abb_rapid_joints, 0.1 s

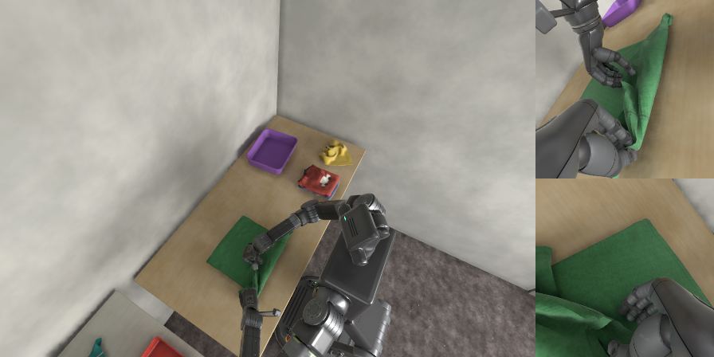R joints 41 8 -67 94 25 -90 53, 379 53 30, -30 -8 -95, 92 25 -31, 37, tips 15 21 124, 21 73 125, 4 72 125, -13 73 121, -28 75 109. L joints 47 77 -92 128 33 -22 26, 291 215 47, 6 -7 -100, -64 76 -9, 0, tips 16 -39 125, 20 -52 126, 6 -50 127, -12 -47 121, -28 -49 109. Torso joints 346. Base. Camera 76 456 1383, 30 -52 -80, -87 -50 0
T_ROB_R: MoveAbsJ [41.0,8.1,-67.5,93.8,25.4,-90.0,53.2], vmax, fine, tool0;
T_ROB_R: g_MoveTo 36.6;
T_ROB_R: Set_thumb [15.2,20.9,124.2];
T_ROB_R: Set_index [21.1,72.6,125.0];
T_ROB_R: Set_middle [4.0,72.4,125.4];
T_ROB_R: Set_ring [-12.6,72.8,121.3];
T_ROB_R: Set_little [-27.7,74.7,109.0];
T_ROB_L: MoveAbsJ [46.6,76.7,-91.7,127.6,32.5,-22.4,25.9], vmax, fine, tool0;
T_ROB_L: g_MoveTo 0.0;
T_ROB_L: Set_thumb [15.8,-39.3,124.7];
T_ROB_L: Set_index [20.1,-52.0,125.9];
T_ROB_L: Set_middle [5.7,-49.7,126.6];
T_ROB_L: Set_ring [-12.4,-46.8,121.4];
T_ROB_L: Set_little [-27.6,-49.0,109.5];
Set_torso [346.4];
Set_base [0.0,0.0,0.0];

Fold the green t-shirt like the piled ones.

T_ROB_R: MoveAbsJ [40.7,8.4,-67.6,94.4,25.2,-90.2,53.5], vmax, fine, tool0;
T_ROB_R: g_MoveTo 36.9;
T_ROB_R: Set_thumb [15.3,20.3,124.0];
T_ROB_R: Set_index [21.1,73.1,125.1];
T_ROB_R: Set_middle [3.8,73.0,125.7];
T_ROB_R: Set_ring [-12.6,72.8,121.1];
T_ROB_L: MoveAbsJ [46.6,76.7,-91.7,127.6,32.6,-22.4,25.8], vmax, fine, tool0;
T_ROB_L: Set_thumb [18.9,-72.5,108.1];
T_ROB_L: Set_index [19.2,-33.6,117.2];
T_ROB_L: Set_middle [5.0,-38.6,120.8];
T_ROB_L: Set_ring [-12.5,-46.8,121.4];
T_ROB_L: Set_little [-27.5,-49.6,109.2];
Set_base [0.1,-0.1,0.0];
